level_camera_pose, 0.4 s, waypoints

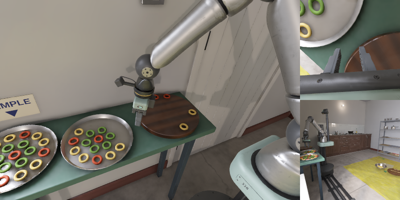R -5 460 478, -8 100 1, 12 0 99, 37. Camera 518, 5 61 79, 100 -8 0
R499615369492600501512500599037

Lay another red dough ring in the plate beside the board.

R520615404485598510552500585037
